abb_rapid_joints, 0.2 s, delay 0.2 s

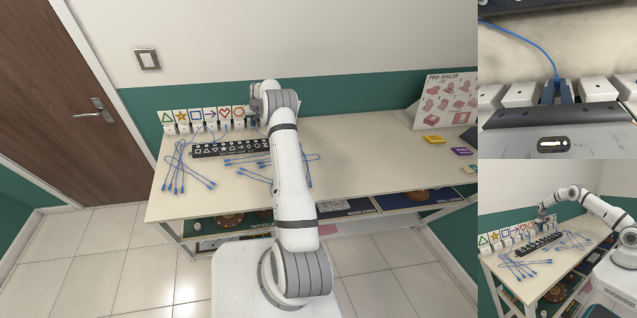R joints 1 59 58 1 55 -4, 803 -15 46, 15 1 -99, -4 100 0, 10. Torso joints 519. Base. Camera 2 143 687, 64 -6 -76, -9 -100 0
MoveAbsJ [1.4,59.1,57.9,0.7,54.6,-3.8], vmax, fine, tool0;
g_MoveTo 10.1;
Set_torso [519.2];
Set_base [0.0,0.0,0.0];

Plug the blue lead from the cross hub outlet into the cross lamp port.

MoveAbsJ [1.3,58.9,58.4,0.2,54.6,-3.6], vmax, fine, tool0;
g_MoveTo 25.1;
